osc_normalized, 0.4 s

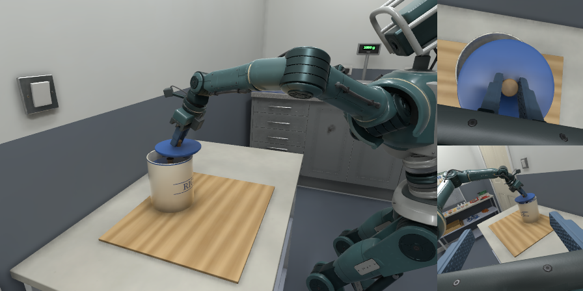R 401 -84 375, 11 99 -7, 99 -12 -6, 110. L 541 514 223, 47 13 -87, 28 -96 1, 22. Base. Camera -101 1012 505, 64 -69 -35, -73 -68 0

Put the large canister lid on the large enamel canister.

[0.000, 0.000, 0.000, 0.000, 0.000, 0.000, -1.00, 0.053, 0.083, -0.020, -0.009, 0.011, 0.000, 0.99, 0.000, 0.000, 0.000]
